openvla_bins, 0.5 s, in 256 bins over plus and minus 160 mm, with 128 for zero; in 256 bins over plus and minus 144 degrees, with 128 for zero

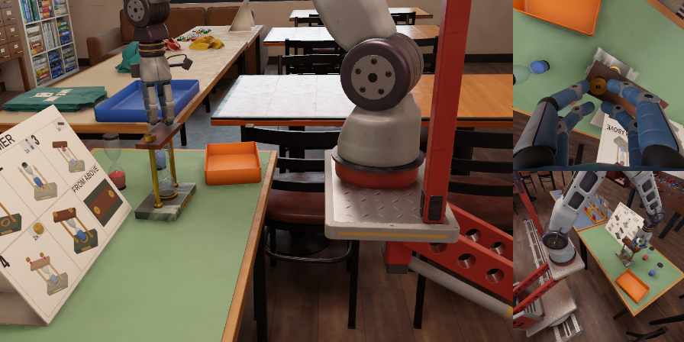R -232 -127 1214, 4 92 39, 37 35 -86, 22, tips 19 -19 147, 18 19 147, -18 10 145, -18 -14 144. Base. Camera 1337, -3 -92 -39

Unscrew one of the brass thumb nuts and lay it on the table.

131 124 122 128 112 121 15 128 128 128 128 128 128 128 128 128 128 128 128 128 128 128
